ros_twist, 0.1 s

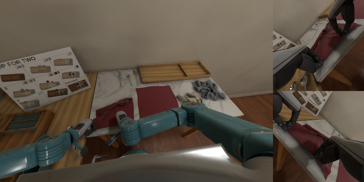R 313 58 861, 0 10 -99, 98 21 3, 0, tips 14 46 122, 20 54 125, 4 53 124. L 292 214 860, 0 -7 -100, -99 17 -1, 0, tips 13 -49 120, 21 -51 124, 4 -54 124. Base. Camera 127 -9 1402, 60 -8 -79, -13 -99 0

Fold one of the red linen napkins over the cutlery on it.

right_twist: {linear: {x: 0.000, y: 0.000, z: 0.000}, angular: {x: 0.00, y: 0.00, z: 0.00}}
right_gripper: {position: 0.011}
right_thumb: {thumb_x: -0.004, thumb_y: -0.078, thumb_z: 0.015}
right_index: {index_x: 0.006, index_y: 0.055, index_z: 0.010}
right_middle: {middle_x: -0.001, middle_y: 0.039, middle_z: 0.010}
left_twist: {linear: {x: -0.006, y: -0.001, z: 0.000}, angular: {x: 0.00, y: 0.00, z: 0.00}}
left_gripper: {position: 0.011}
left_thumb: {thumb_x: -0.003, thumb_y: 0.073, thumb_z: 0.015}
left_index: {index_x: -0.002, index_y: -0.054, index_z: 0.007}
left_middle: {middle_x: -0.003, middle_y: -0.032, middle_z: 0.005}
cmd_vel: {linear: {x: 0.000, y: 0.000}, angular: {z: 0.00}}
